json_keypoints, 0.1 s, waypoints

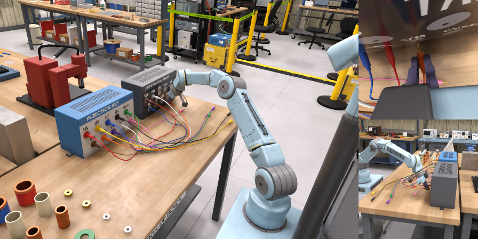R 724 -351 934, 50 -1 -86, -2 -100 0, 11. Camera 37 811 1596, 40 -77 -50, -87 -49 6
{"arm": {"points": [664.0, -349.5, 1037.8, 724.6, -335.4, 934.0, 724.1, -366.5, 934.1]}}

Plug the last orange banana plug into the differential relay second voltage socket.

{"arm": {"points": [665.0, -349.7, 1037.9, 725.5, -341.2, 934.1, 725.1, -361.2, 934.2]}}
